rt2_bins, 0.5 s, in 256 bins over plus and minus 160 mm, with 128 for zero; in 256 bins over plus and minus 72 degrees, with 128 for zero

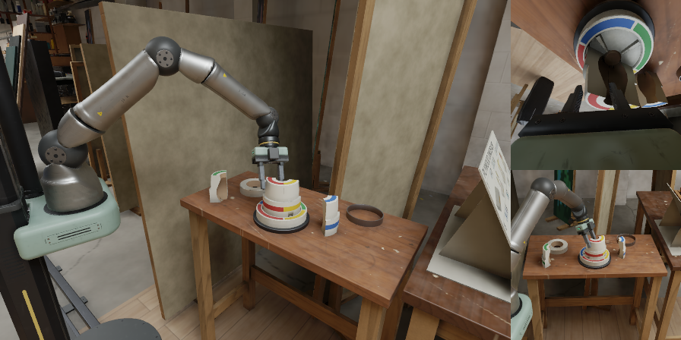R 559 -280 128, -24 -43 -87, 93 -35 -8, 50. Base. Camera 27 -936 502, 54 76 -36, 81 -58 0

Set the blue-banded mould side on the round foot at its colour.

0 135 121 164 134 125 121 139 128 128 128
